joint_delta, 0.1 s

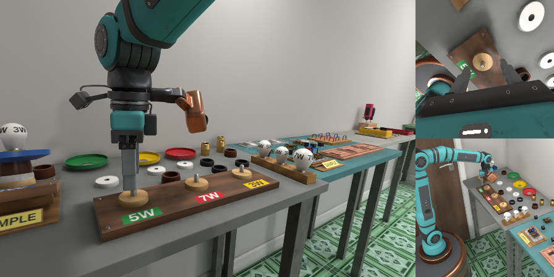R joints -17 1 113 0 66 123, 609 171 824, -1 0 -100, 96 -26 -1, 67. Camera 226 237 978, 84 -50 -21, -50 -87 5

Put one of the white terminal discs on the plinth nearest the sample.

R501536440500524494497
